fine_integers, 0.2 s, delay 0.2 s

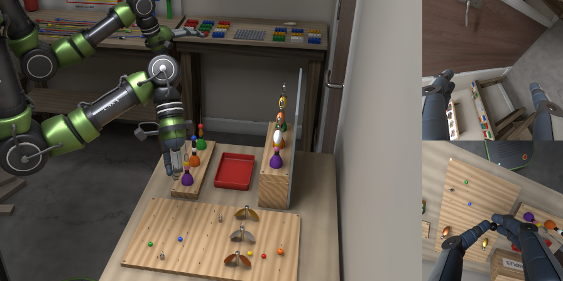R 410 -281 150, 0 1 -100, 14 99 1, 5, tips 0 -12 145, 12 7 146, -12 13 147. L 642 221 226, 83 0 -56, -56 0 -83, 126, tips 0 75 145, 12 -74 147, -12 -74 147. Base. Camera 126 -1176 826, 33 78 -53, 92 -40 -1
41021,-28106,15026,-2201,-31311,-232,532,0,-1231,14516,1151,680,14577,-1152,1343,14723,64166,22087,22631,-16336,16360,-8650,12610,0,7519,14543,1152,-7409,14653,-1151,-7409,14653,0,0,0

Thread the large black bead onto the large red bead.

48110,-21012,17747,2741,-31259,-428,198,0,-984,14489,1151,693,14574,-1151,1006,14624,64155,22107,22630,-16340,16366,-8651,12610,0,7519,14543,1151,-7410,14652,-1151,-7410,14652,-3,15,3
